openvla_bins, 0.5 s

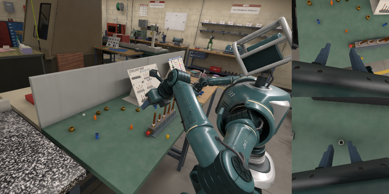R 338 25 1317, -58 69 44, 22 -39 89, 36. L 15 36 676, -45 46 77, 80 -17 58, 50. Base. Camera 586, 10 -90 -42

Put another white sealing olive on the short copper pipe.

128 128 128 128 128 128 84 90 158 69 126 128 125 116 128 128 128
